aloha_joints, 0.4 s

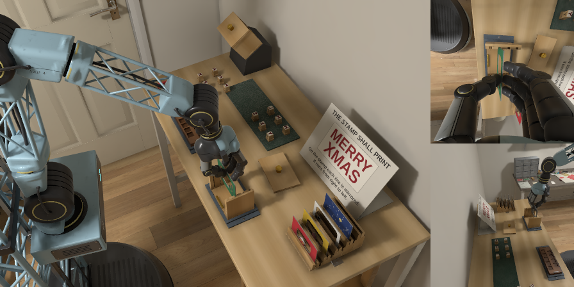R joints -2 2 -12 120 5 49 -25, 569 -76 164, 17 4 -99, 97 20 17, 0, tips 0 -12 175, 30 9 178, 0 9 178, -30 9 178. Torso joints 405. Base. Camera 436 -848 1163, 9 66 -75, 97 -22 -7
[-0.028, 0.029, -0.215, 2.099, 0.096, 0.860, -0.444, 0.00, 0.000, -0.012, 0.175, 0.030, 0.009, 0.178, 0.000, 0.009, 0.178, -0.030, 0.009, 0.178, 0.405, 0.000, 0.000, 0.000]

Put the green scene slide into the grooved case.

[-0.021, 0.080, -0.213, 2.160, 0.124, 0.748, -0.474, 0.00, 0.000, -0.010, 0.175, 0.030, 0.008, 0.178, 0.000, 0.008, 0.178, -0.030, 0.008, 0.178, 0.406, 0.000, 0.000, 0.000]
